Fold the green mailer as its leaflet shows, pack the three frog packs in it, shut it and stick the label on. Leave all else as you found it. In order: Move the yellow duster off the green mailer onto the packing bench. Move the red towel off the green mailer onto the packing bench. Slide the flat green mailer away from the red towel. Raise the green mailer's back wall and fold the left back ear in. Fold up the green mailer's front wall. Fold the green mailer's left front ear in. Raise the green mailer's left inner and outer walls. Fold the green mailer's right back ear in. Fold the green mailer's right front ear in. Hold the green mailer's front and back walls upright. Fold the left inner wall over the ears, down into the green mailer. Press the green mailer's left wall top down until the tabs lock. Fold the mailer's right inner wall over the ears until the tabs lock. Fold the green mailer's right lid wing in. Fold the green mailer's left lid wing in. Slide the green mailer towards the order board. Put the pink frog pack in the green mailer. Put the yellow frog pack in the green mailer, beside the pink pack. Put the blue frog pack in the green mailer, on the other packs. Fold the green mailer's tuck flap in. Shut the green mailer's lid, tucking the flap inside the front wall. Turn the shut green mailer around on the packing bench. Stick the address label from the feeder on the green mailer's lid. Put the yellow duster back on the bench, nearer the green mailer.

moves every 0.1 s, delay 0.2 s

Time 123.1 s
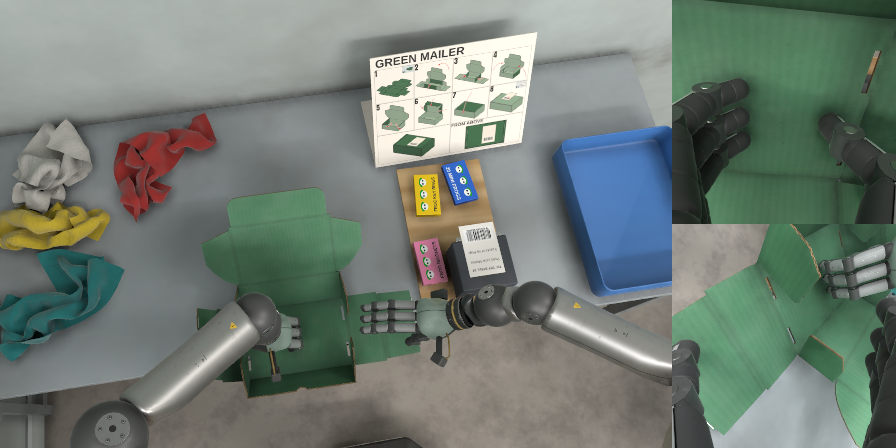C572 R527803293425565489434428523126t500424645i523574647m500574647r477574647e643734262 L466820291501600500401501485052t500536644i523466646m500466646r477466646e423711244

R499502507485508501500e493505503 Lt500497501m500499501
R499502507485508500500e493505503 Lr500499501
R499503507485508500500
R498503507485508501500 Li500495501
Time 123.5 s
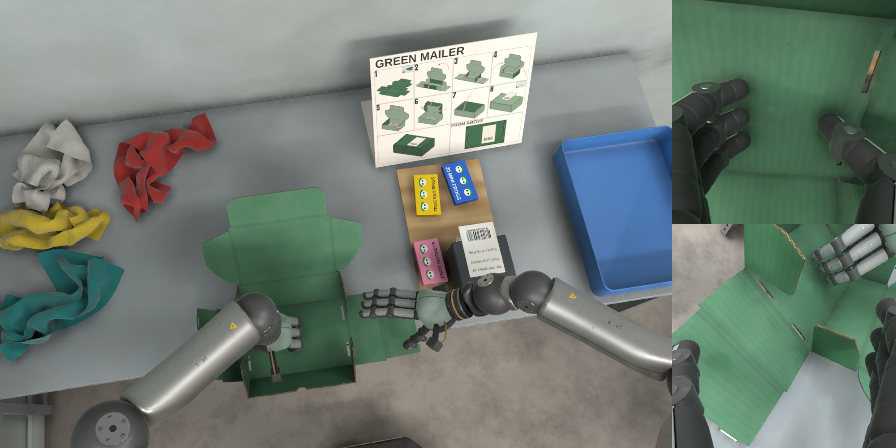C572 R527804296423562484439436547126t500424645i523574647m500574647r477574647e641736263 L466820291501600500401501485052t500536645i523466646m500466646r477466646e424711244

R498503507485509501500
R499502506485509500500
R498503507485507500500 Lt500498500
R497504507485506499500
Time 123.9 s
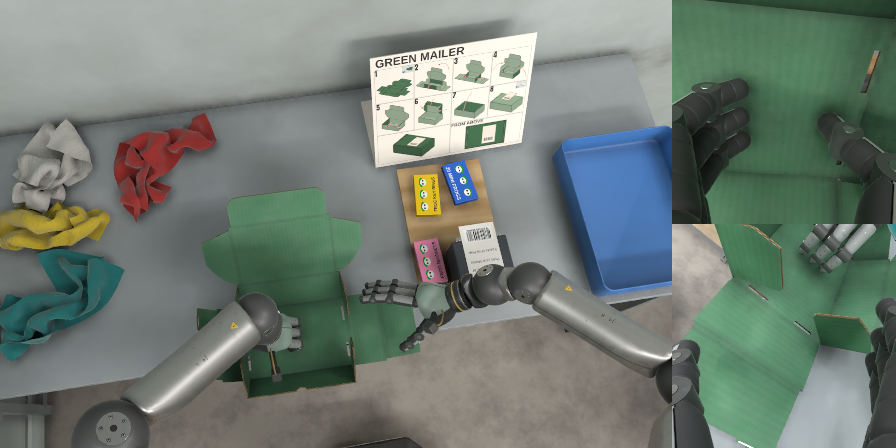C572 R526805299420558481446447565126t500424645i523574647m500574647r477574647e638739264 L466820291500600500401500485052t500535645i523466646m500466646r477466646e424711244

R496504508485506498500 L500511498
R496503508485506498500
R495504508485506499500
R496504507485506499500
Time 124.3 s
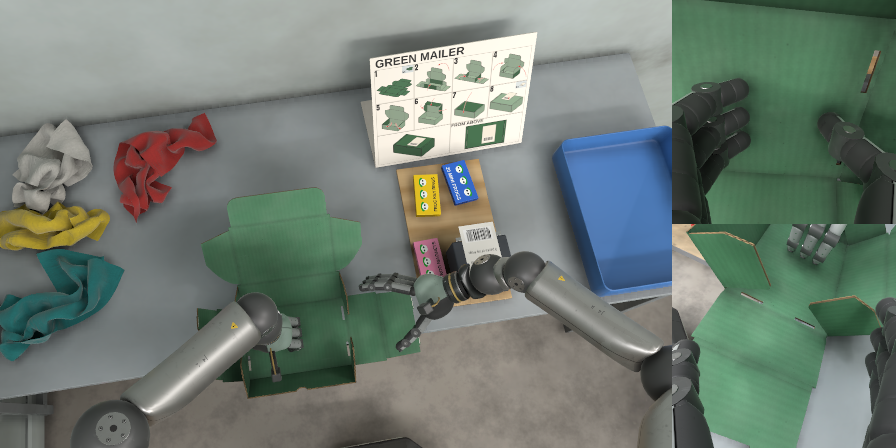C572 R525807302419554476454467582126t500424645i523574647m500574647r477574647e633741266 L466820291500600500401500485052t500535645i523466646m500466646r477466647e424711244

R496504507484506498500
R496504508485506498500 Lm500500501
R496504508485506499500
R497504507485506499500
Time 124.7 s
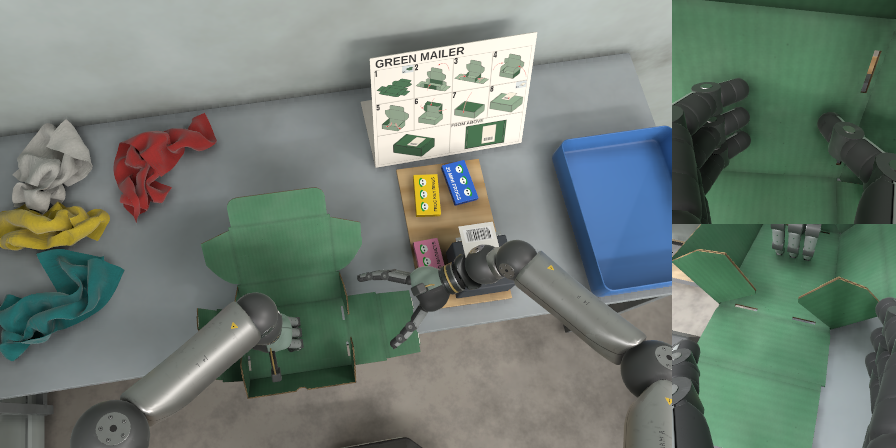C572 R523808305418550471461489591126t500424645i523574647m500574647r477574647e627743268 L466820291500600500401500485052t500535645i523466646m500466646r477466647e424711244

R496504507485505498500
R496504507485505498500
R496504508485506498500
R497504507486506498500
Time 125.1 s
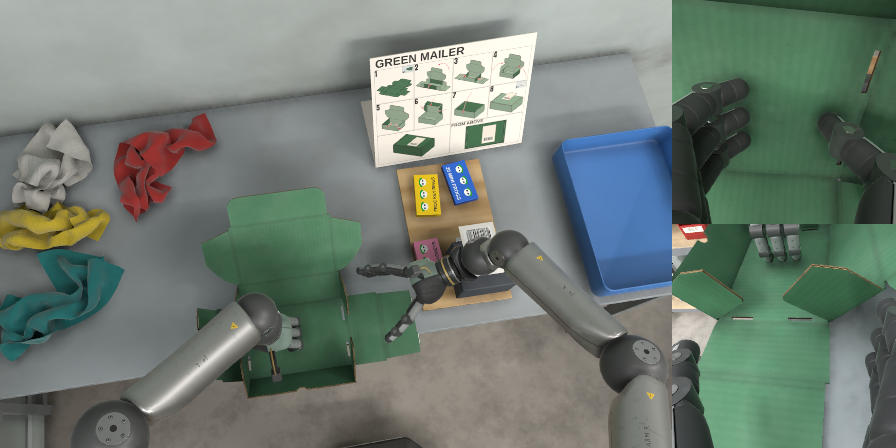C572 R522810308417545468468508594126t500424645i523574647m500574647r477574647e619745270 L466820291500600501401500485052t500536645i523466646m500466647r477466647e424711244

R497502504491504499500
hold
R500500500 Lr500498500
R500500500500500500500
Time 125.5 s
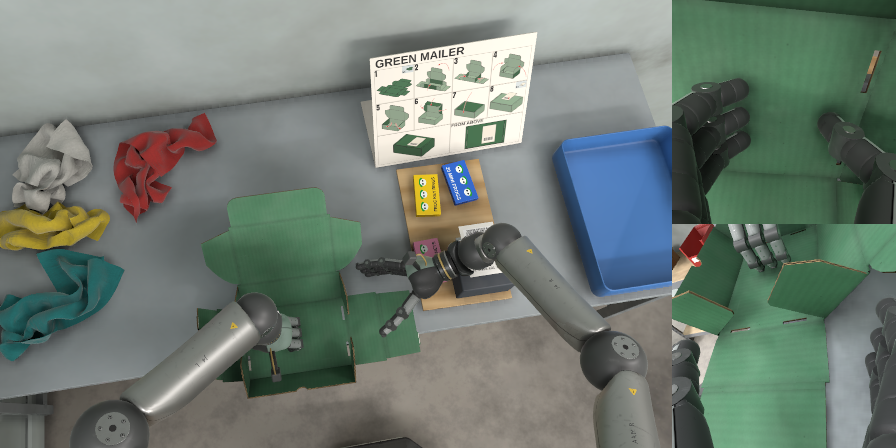C572 R521811311415541466476527593126t500424645i523574647m500574647r477574647e612746272 L466820291500600501401500485052t500535645i523466646m500466647r477466647e424711244

R500500500
Lr500498501
Rt500497498i500504498m500504498r500504498 Lt500499501i500495502
Rt500488492i500513493m500513493r500513493
Rt500479485i500522486m500522486r500522486
Rt500477482i500523484m500523484r500523484 Lt500499500i500495501
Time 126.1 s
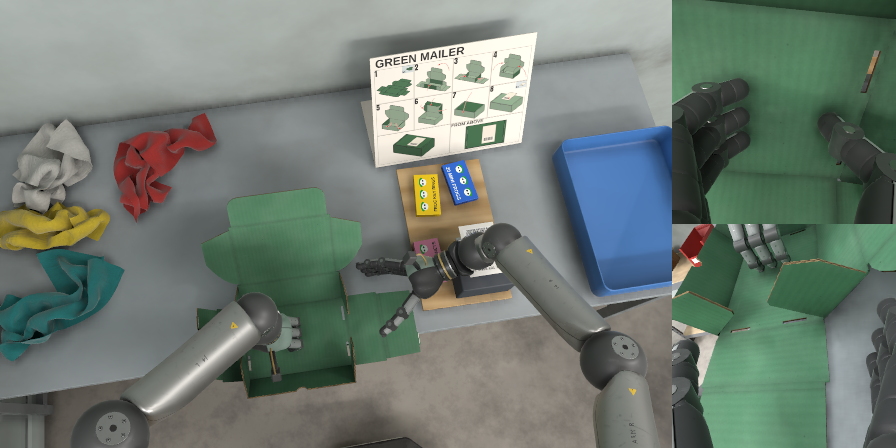C572 R521811311415541466476527593126t500423644i523576646m500576646r477576646e611746272 L466820291500600500401500485052t500535645i523466647m500466647r477466647e424711244

Rt500483486i500517488m500517488r500517488
Ri500509493r500509493
hold
hold
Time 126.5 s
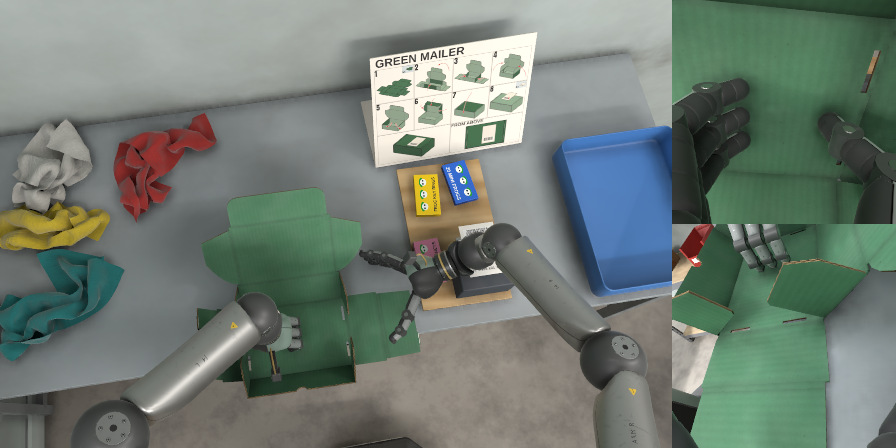C572 R521811311415541466476527593126t500401628i523600630m500601630r477600630e611746272 L466820291500600500401500485052t500536645i523466647m500466647r477466647e424711244

R493500500t500501501i500499501m500498501r500499501
R487500500t500505504i500495503m500494503r500495503
R483499500i500494503m500495503r500494503
R481500500t500504504i500495503m500495503r500495503
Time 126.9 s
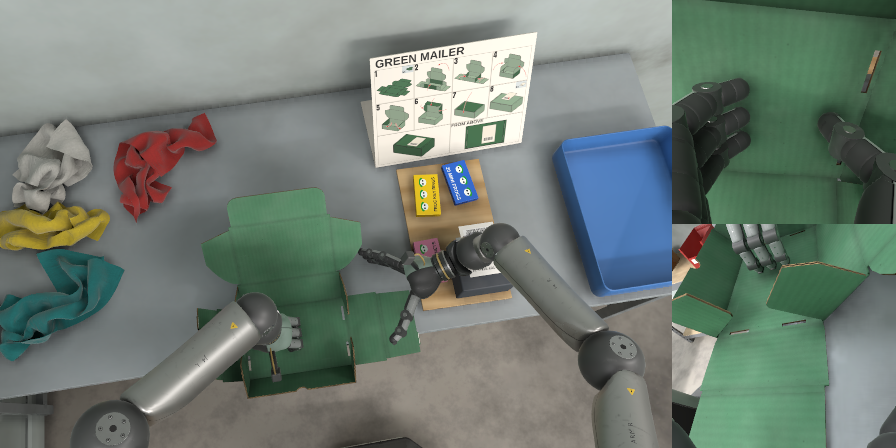C572 R519811311415540466476527593126t500399626i523601629m500601630r477601629e611746272 L466820291500600500401501485052t500536645i523466647m500466647r477466647e424711244

R469500497t500503504i500495503m500495503r500495503
R461500494t500503504 Lt500499500i500494501r500498500
R472500494t500502501i500498501m500499500r500498501
R489500496t500503502i500498501m500499501r500499501
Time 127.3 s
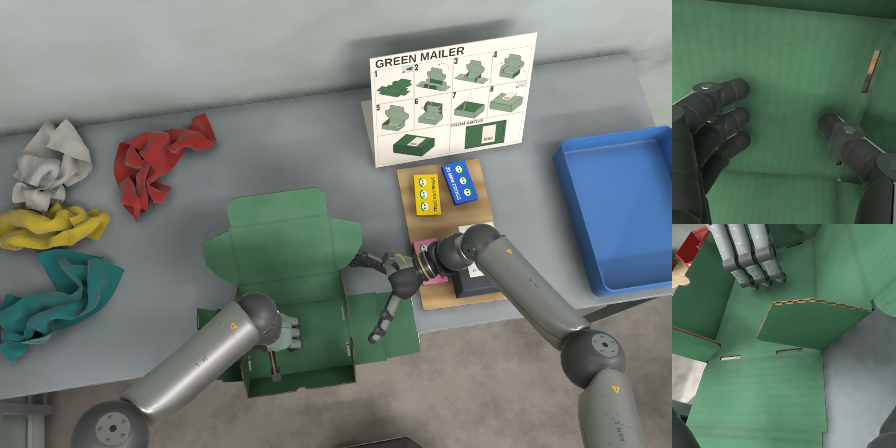C572 R508811310415540466476527593126t500403630i523594634m500594634r477594634e604747273 L466820291501600500401501485052t500536645i523466647m500466647r477466647e424711244

R501502491504498501500m500499500r500499500e510501499
R505506483509495502500
R507508479511494502500
R507509480511495502500i500499501
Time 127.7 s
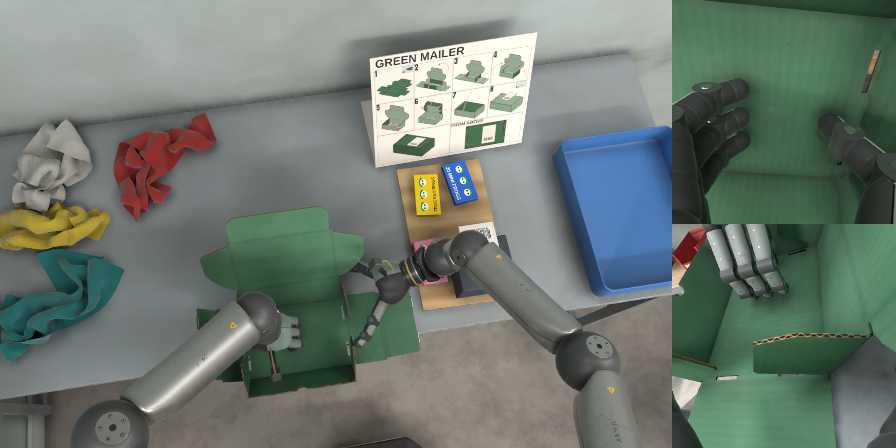C572 R504812308415541467475525594126t500406632i523593634m500593635r477592635e602748272 L466820292501600500401501485052t500536645i523466647m500466647r477466646e424711244

R507509483511494502500 Lt500500501
R506509487511494502500
R505508490511495502500i500498501
R505508490510495502500
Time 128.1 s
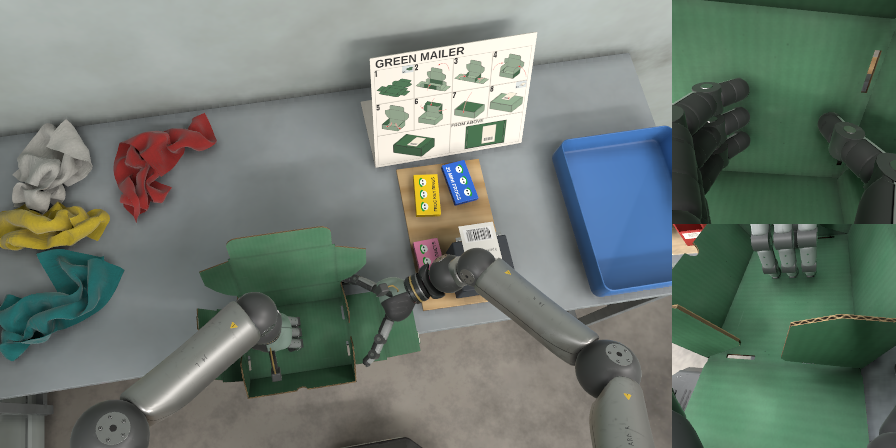C572 R507816299416543466466507594126t500406633i523592635m500591635r477591635e611751269 L466820292500600500401501485052t500536645i523466647m500466647r477466646e424711244

R504505493506497501500
R500502496502500501500
R496503497501505503500 Lr500499501
R492504497502510505500
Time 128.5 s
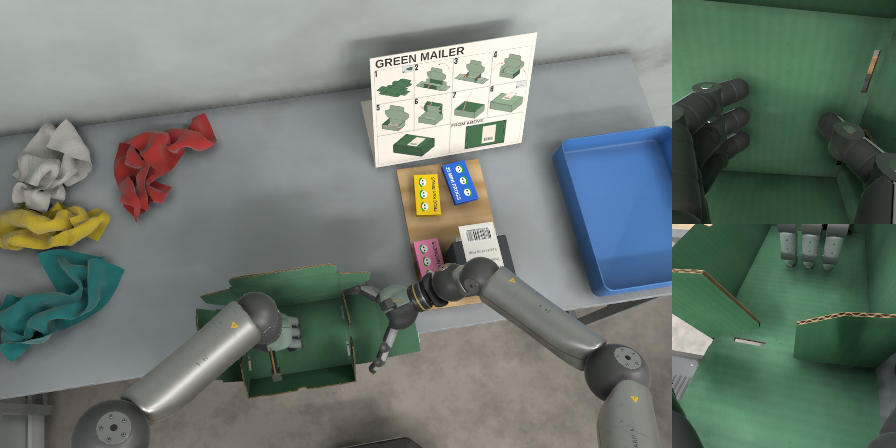C572 R509818296417545467461495592126t500406633i523593634m500591635r477591635e615752268 L466820292500600500401500485052t500536645i523466647m500466647r477466646e424711244

R490504496502513506500 Lm500499501
R491503496502513506500i500497502
R494502497501508504500
R498500499499503501500
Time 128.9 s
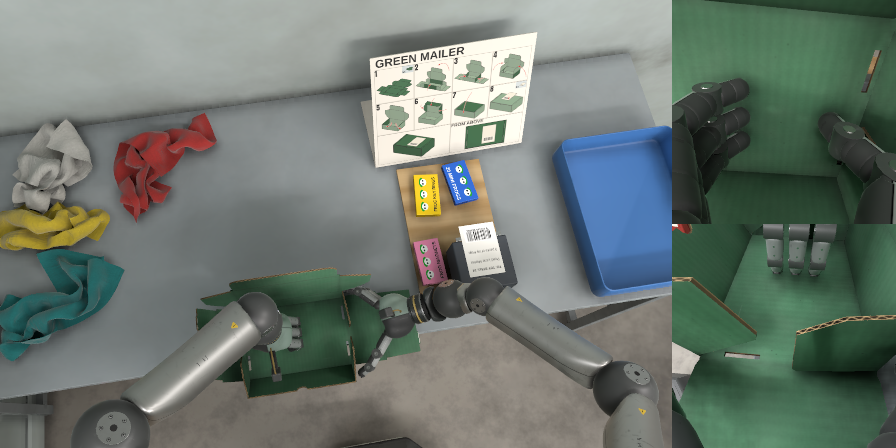C572 R505820295410539481475490596126t500406633i523592634m500591635r477591635e621759261 L466820292500600500401500485052t500536645i523466647m500466647r477466647e424711244

R498490502493503500500
R497482505487505500500t500502501i500498501m500499501r500499501 Lm500499500
R497485505489505501500t500504503
R497493502493503502500t500508505i500499501m500498502r500498502
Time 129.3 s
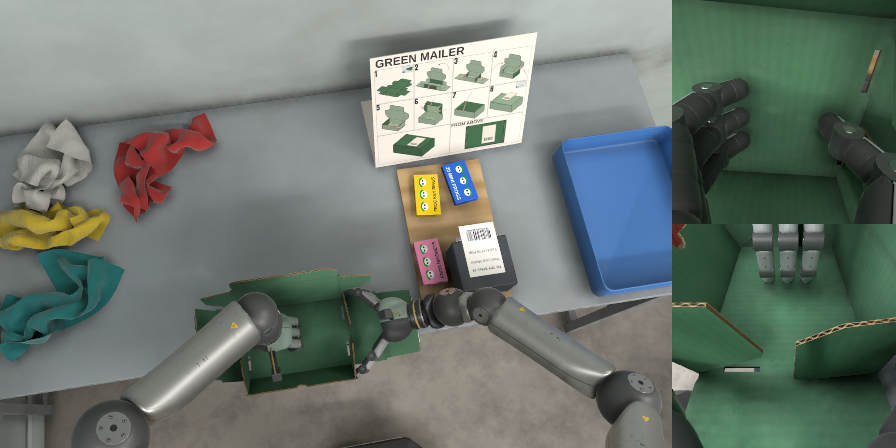C572 R504817295408537485483496598126t500406633i523591635m500591635r477591635e623762258 L466820292500600500401500485052t500536645i523466647m500466647r477466647e424711244

R498497501495502502500t500511507i500497502m500496503r500496503
R499498502496502502500r500496502 Lm500498500
R499499502496502502500t500506504i500496503m500497502
R499499501497501501500t500502502i500498502r500499501
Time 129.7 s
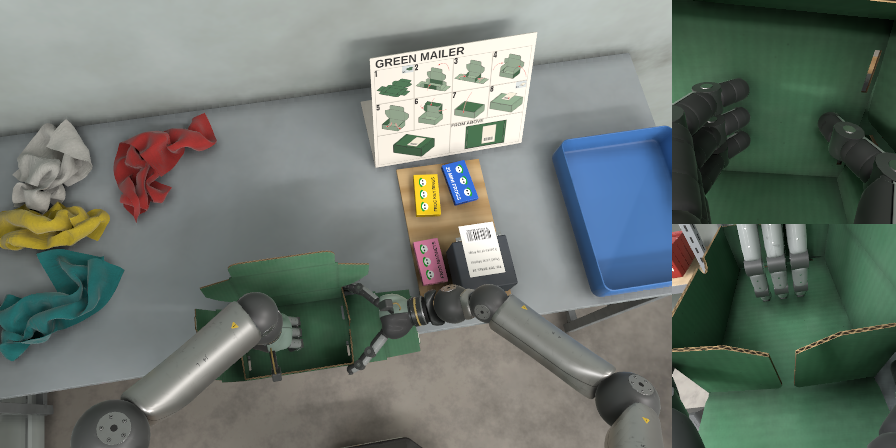C572 R503814296407533485487506599126t500411636i523590636m500589637r477589637e623763257 L466820292500600501401500485052t500536645i523466647m500466646r477466647e424711244

R498499501498501501500t500501500
Rt500500499m500501500r500501500
Ri500499500m500501499r500501499 Lm500500501
Rt500499500m500501499
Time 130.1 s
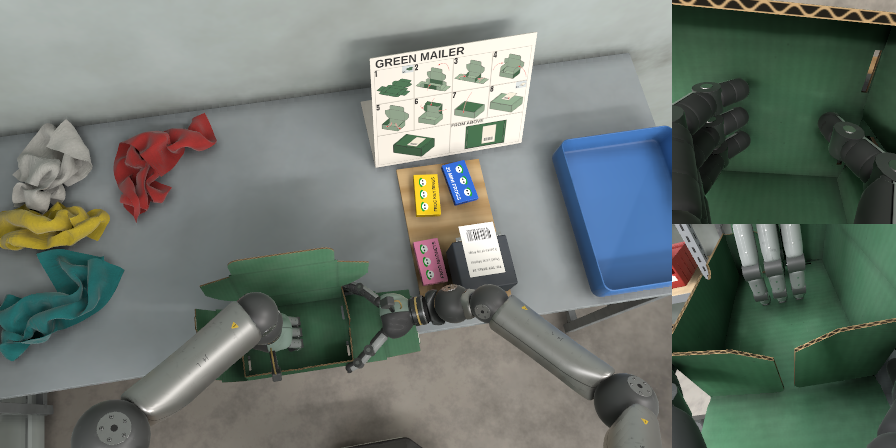C572 R503814297406531485488510599126t500412637i523589637m500587638r477587638e622763257 L466820292500600500401500485053t500536645i523466647m500465646r477466647e424711244

Rm500501499r500501499 L500508497
L499490496i500493501
L498468495
Rr500501500 L497451496i500501500m500501500r500500499
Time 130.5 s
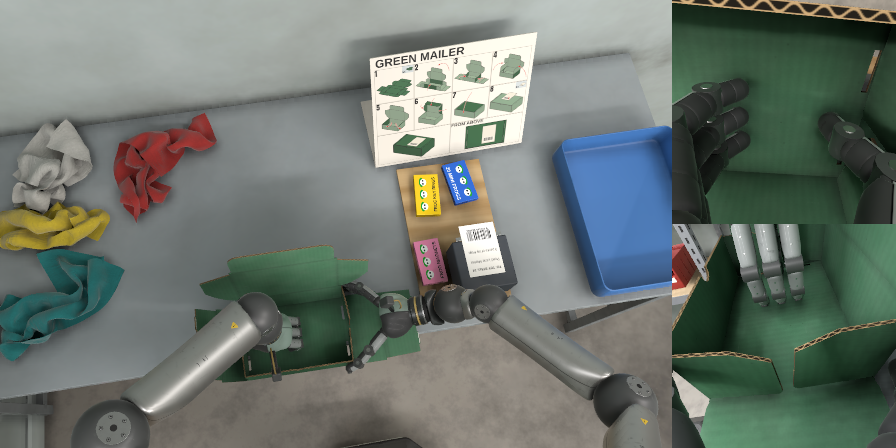C572 R503814297406530486488510599126t500409635i523589637m500588637r477588637e622764256 L466819291500600500401500485053t500536645i523464647m500465647r477466647e424711244

L498447494500499500500t500500499i500505499m500501499r500501499
L498448494e495472492
Ri500499501 L495451495500500499500t500502499i500501499m500498499r500498500e495465489
L479466491501500493500t500505500i500497500m500495500r500495500e478476472
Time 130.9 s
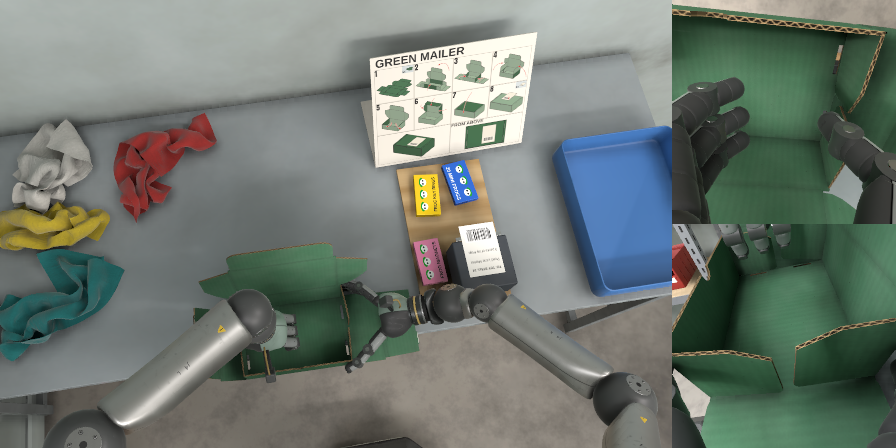C572 R503814297406531486488510599126t500409635i523590636m500588637r477589637e623764256 L465800289500600500401500484052t500536645i523464647m500466647r477466646e419702240

L463481486502500486500e460497453
L454488483502500482500e456511444
Rm500501499 L452488483503500481500e463511443
L454488484503500482500
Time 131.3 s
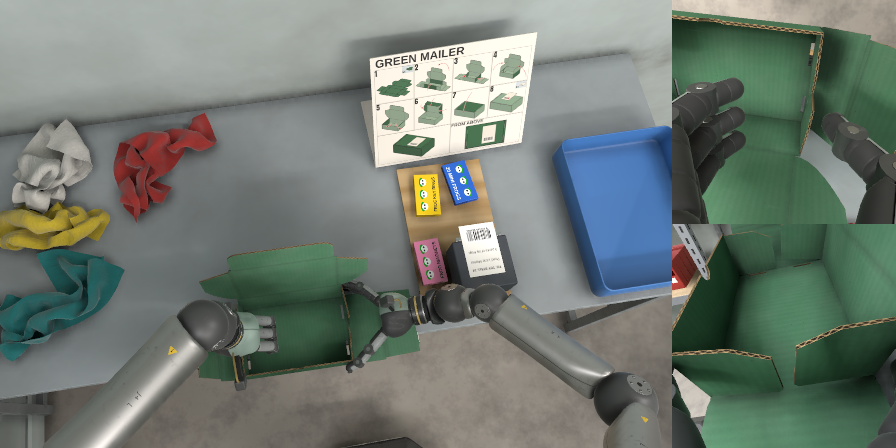C572 R503814297406531485488510599126t500409636i523590636m500588637r477589637e623764256 L455787285514599503402514485060t500539645i523462647m500462647r477462646e409692227

L456489484503500482500
L462497485502500483500
L467506486502500484500
L469511486502500485500
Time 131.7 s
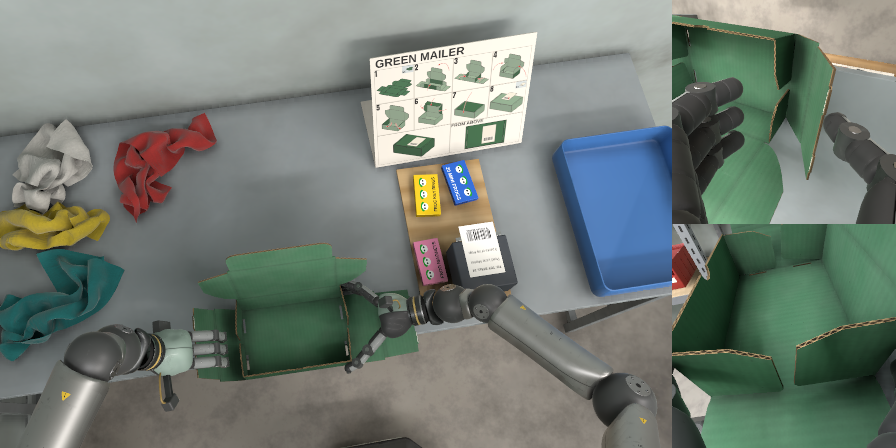C572 R503814297406531486488510599126t500409636i523590636m500589636r477589637e623764256 L437782279538592506409538486061t500540645i523462647m500461647r477461646e396698203

L469511486502499484500
L470511486503499484500
L473510487503500486500
L484505492502500492500
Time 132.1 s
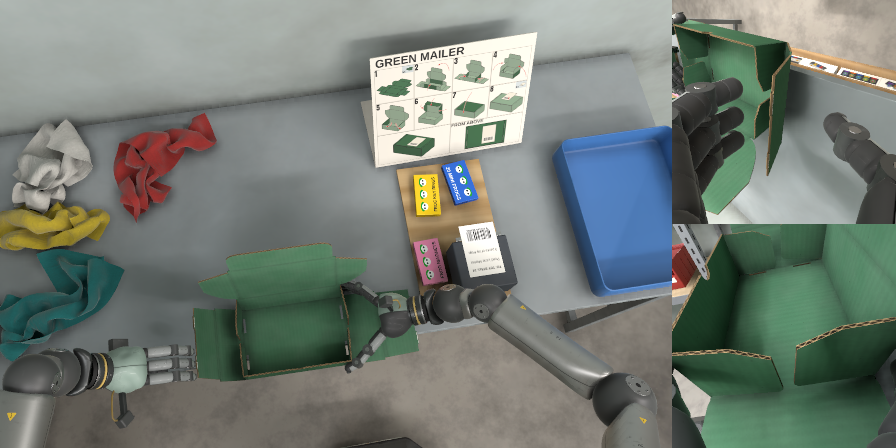C572 R503814297406531486488510599126t500409636i523590636m500589636r477589637e623764256 L423786274559580509421560487061t500540645i523462647m500461647r477461646e393704194

L496501497
L501499499500500500500
hold
hold
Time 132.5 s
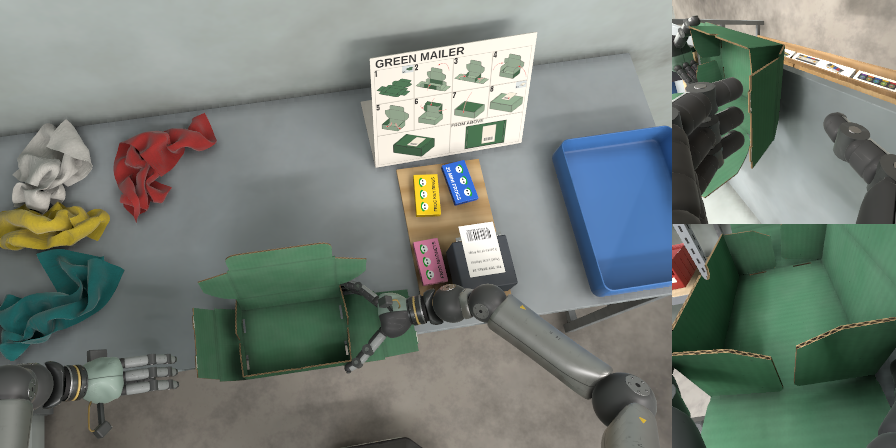C572 R503814297406531485488510599126t500409636i523590636m500589636r477589637e623764256 L416788270570571512430571489061t500540645i523462647m500461647r477461646e392706194

hold
hold
L503499499
L504499499
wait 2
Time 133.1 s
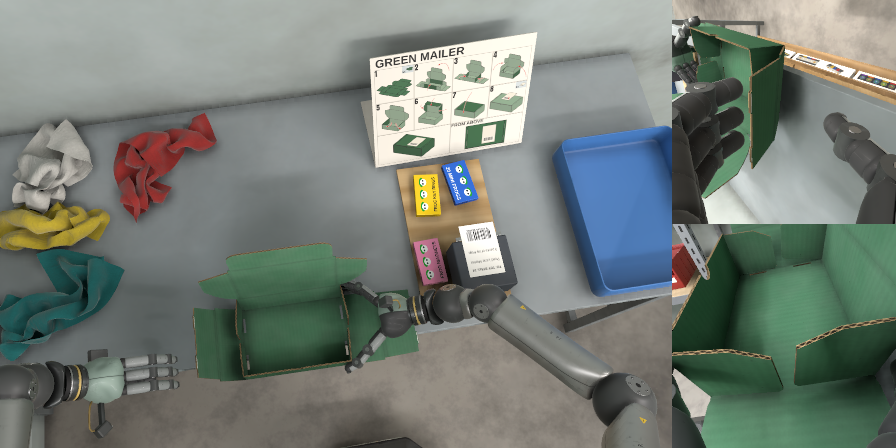C572 R503814297406531486488510599126t500409636i523590636m500589636r477589637e623764256 L416788270570571512430571489061t500540645i523462647m500461647r477461646e392706194

hold
L498507508500500497500
L494514517500501494500
L493518522501501493500
L494516521501500494500
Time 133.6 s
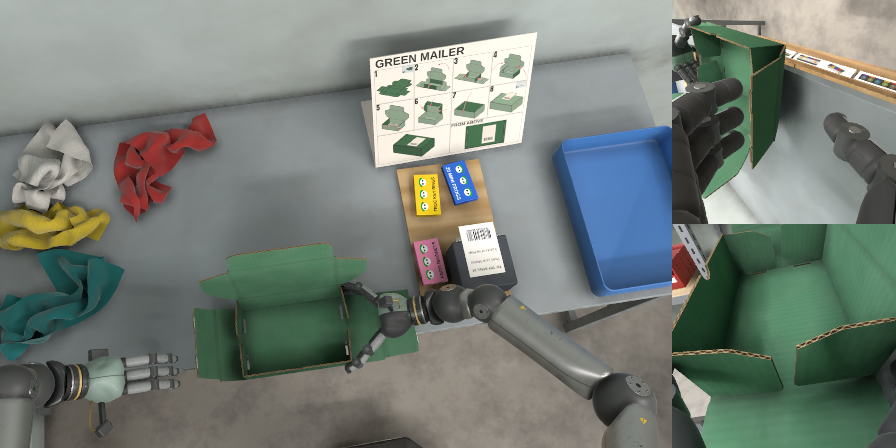C572 R503814297406531486488510599126t500409636i523590636m500589636r477589637e623764256 L416789272571570512431572489061t500540645i523462647m500461647r477461646e393707197

L497509511501500497500
L501504502501500499500
L507511499501500497500
L513522500501500494500
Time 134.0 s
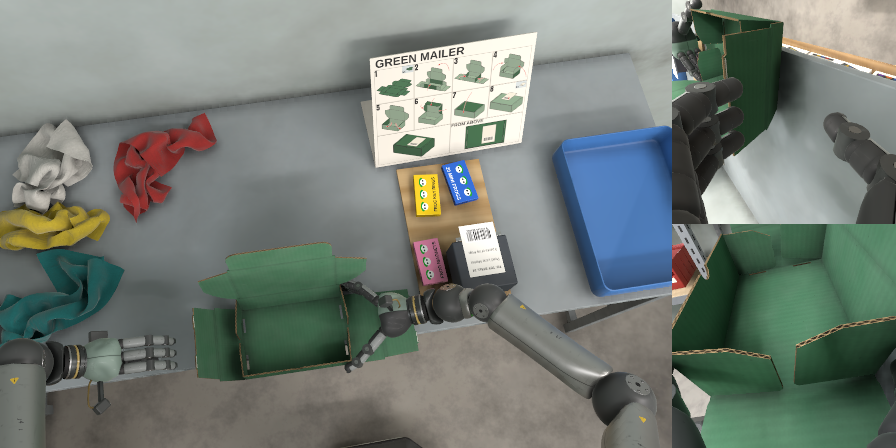C572 R503814297406531485488510599126t500409636i523590636m500589636r477589637e623764256 L413796280577563511438578490061t500540645i523462647m500461647r477461646e398711211

L516529501501499492500
L516527502502499493500
L510516500501500496500
L506503499
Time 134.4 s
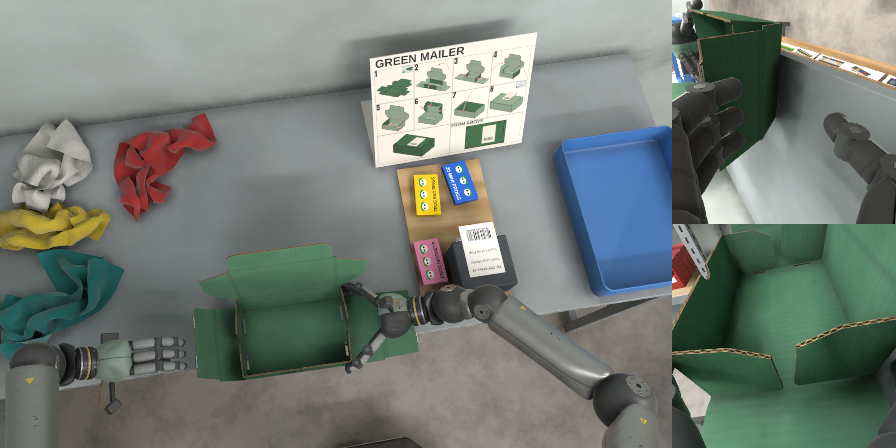C572 R503814297406531486488510599126t500409636i523590636m500589636r477589637e623764256 L417804281582556512444583491061t500540645i523462647m500461647r477461646e400719214

L509493500
L516489501501499500500
L519487502
L520487502
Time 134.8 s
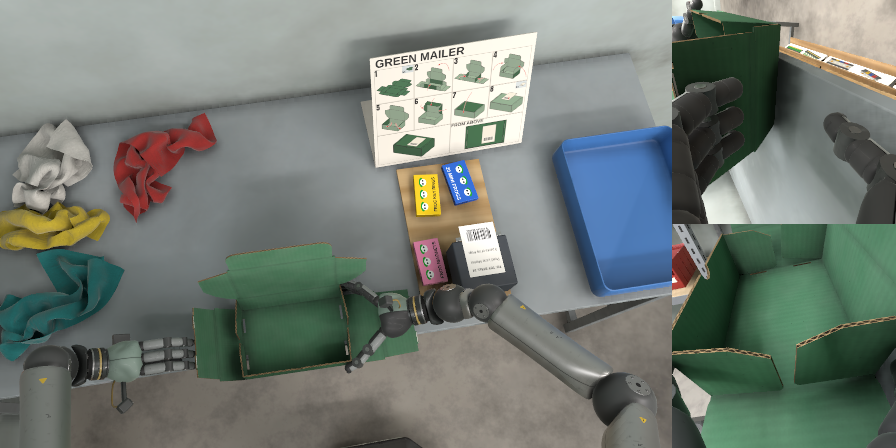C572 R503814297406531485488510599126t500409636i523590636m500589636r477589637e623764256 L421808281584553512447585492061t500540645i523462647m500461647r477461646e400722214

L522489503500500498500
L523492502500500496500
L524493502501500495500e498502496
Rm500500501 L524494503501500496500e499502497
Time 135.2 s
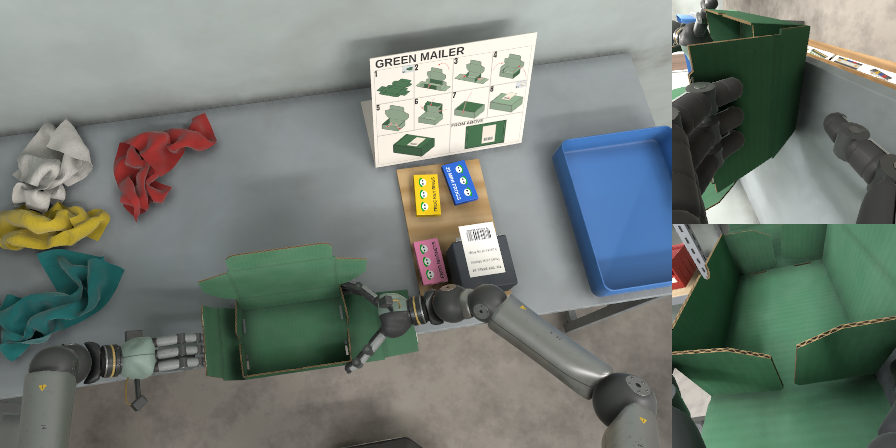C572 R503814297406531485488510599126t500409636i523590636m500589636r477589637e623764256 L430803282584552513448585492061t500540645i523462647m500461647r477461646e398721209

Rt500504503i500497502m500498502r500498501 L525495503500500500500i500499500
Rt500509505i500495503m500495503r500495502 L526497503500500504500
Rt500511506i500493504m500494503r500494503 L527498503500500505500
L525498503499500505500
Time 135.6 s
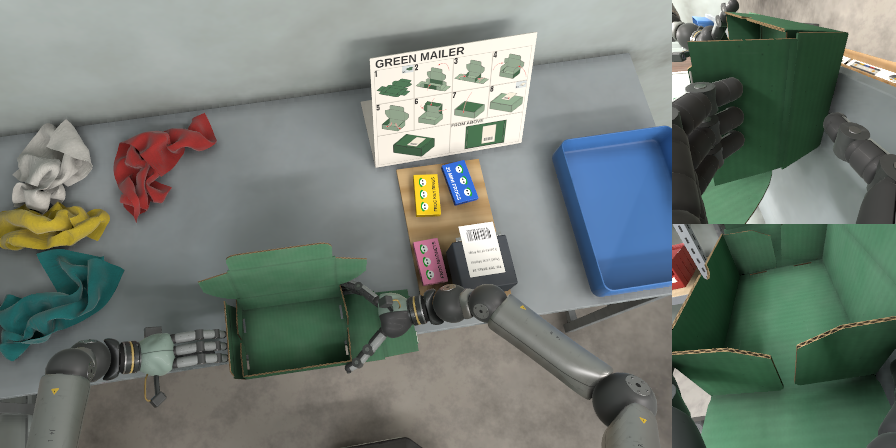C572 R503814297406531485488510599126t500410636i523590636m500590637r477589637e623764256 L438801284587548513453588493061t500540645i523462647m500461647r477461646e397722207

Rt500508504i500493504m500494503r500496503 L516498501
Rm500494503r500496502 L506499500500500502500
Rm500494503r500496502
Ri500498501m500495503r500495502 Li500499500
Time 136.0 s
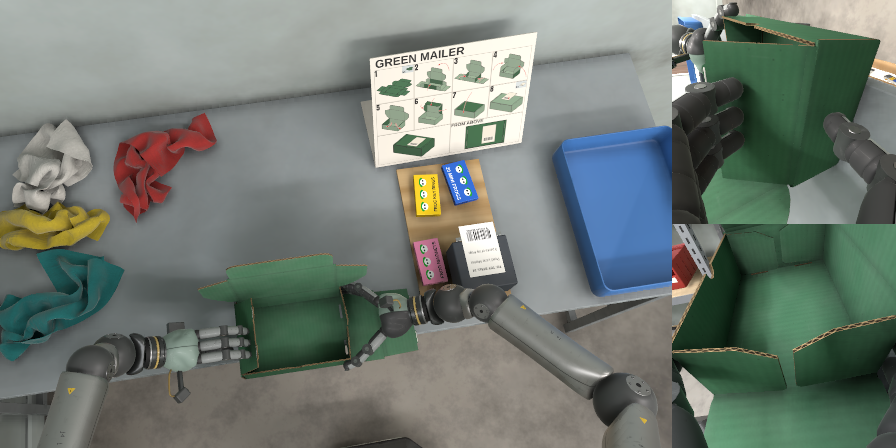C572 R503814297406531485488510599126t500415639i523586639m500585639r477584640e623764256 L449800285583554512447584492061t500540645i523462647m500461647r477461646e397722206

Rt500506503
hold
Rm500495502r500495503 L503500500500499502500t500498500i500502500m500502500r500502500
L508503502499499508500t500497500i500501500
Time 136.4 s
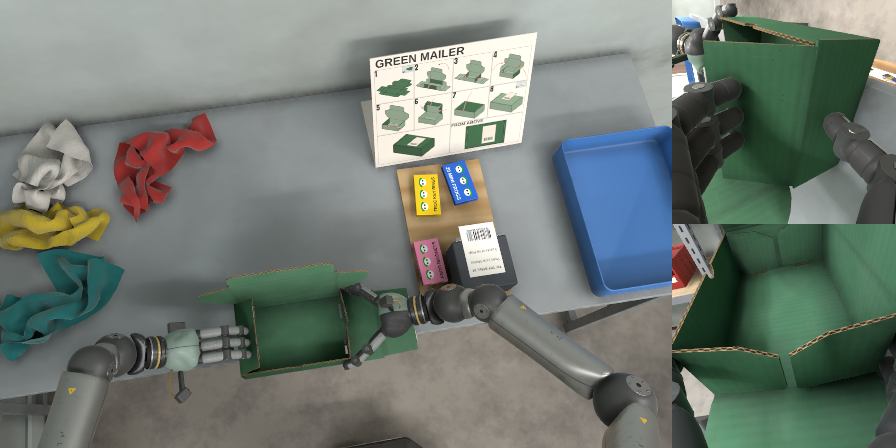C572 R503814297406531485488510599126t500416639i523583641m500583641r477582641e623764256 L449801285583555512446584492061t500540645i523461647m500461647r477461646e397722205

Ri500501500m500494503r500494503 L511505503498499513500t500493499i500504500m500504500r500504500
L510505502498500515500t500487498i500507499m500507499r500506499
Rt500505503i500496502 L508505500497500516500t500490499r500505500
Rr500493503 L506505500497500516500t500503500i500501500m500501500r500500501
